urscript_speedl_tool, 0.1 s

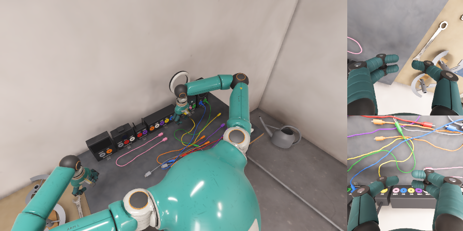R 7 822 748, 1 100 3, -81 3 -58, 24, tips 0 -21 130, 12 20 131, -12 20 131. L -463 848 366, -11 99 6, -52 -1 -85, 24, tips 0 21 130, 12 -20 131, -12 -20 131. Base. Camera 994, -4 72 69, 100 6 0

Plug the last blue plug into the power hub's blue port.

speedl(in_tool([0.074, 0.164, -0.058, -0.06, 0.04, 0.08]), a=5) # right
rq_move(206) # right
set_thumb([0.000, 0.000, 0.000]) # right
set_index([0.000, 0.000, 0.000]) # right
set_middle([0.000, 0.000, 0.000]) # right
speedl(in_tool([0.000, 0.000, 0.000, 0.00, 0.00, 0.00]), a=5) # left
rq_move(205) # left
set_thumb([0.000, 0.000, 0.000]) # left
set_index([0.000, 0.000, 0.000]) # left
set_middle([0.000, 0.000, 0.000]) # left
set_base([0.000, 0.000, 0.00])
